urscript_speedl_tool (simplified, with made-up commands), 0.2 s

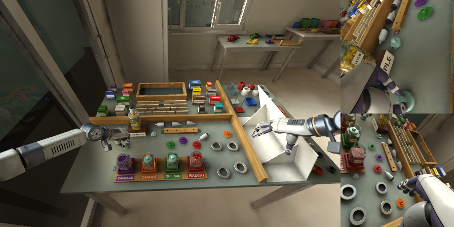R 386 455 284, 0 100 0, -73 0 68, 96, tips 15 -12 123, 21 106 124, 4 106 125, -13 107 122, -28 104 102. L -252 671 410, -1 100 0, -74 0 -67, 4, tips 15 -32 125, 16 -58 126, 6 -43 74, -10 -40 66, -21 -39 59. Base. Camera 698, 0 72 70, 100 0 0

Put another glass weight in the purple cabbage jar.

right: speedl(in_tool([0.000, 0.000, 0.000, 0.00, 0.00, 0.00]), a=5)
right: rq_move(0)
right: set_thumb([0.000, 0.000, 0.000])
right: set_index([0.000, 0.000, 0.000])
right: set_middle([0.000, 0.000, 0.000])
right: set_ring([0.000, 0.000, 0.000])
right: set_little([0.000, 0.000, 0.000])
left: speedl(in_tool([0.000, 0.000, 0.000, 0.00, 0.00, 0.00]), a=5)
left: rq_move(254)
left: set_thumb([0.004, -0.060, -0.028])
left: set_index([0.014, 0.062, -0.025])
left: set_middle([0.000, 0.001, -0.012])
left: set_ring([0.000, 0.000, -0.015])
left: set_little([0.002, 0.001, -0.010])
set_base([0.000, 0.000, 0.00])
